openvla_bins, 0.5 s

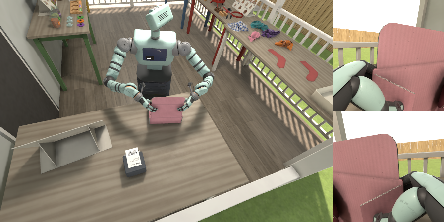R -75 -23 1093, 77 35 53, 20 66 -73, 27, tips 12 17 105, 18 58 105, 3 56 105. L 82 -28 1111, -85 39 34, 0 -66 75, 27, tips 13 -18 104, 18 -59 105, 3 -57 105. Base. Camera 1839, 7 -61 -79

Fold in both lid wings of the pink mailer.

109 125 130 128 128 128 246 128 115 128 128 139 128 128 139 128 145 125 133 128 128 128 166 128 132 128 128 129 128 129 127 128 128 128 128
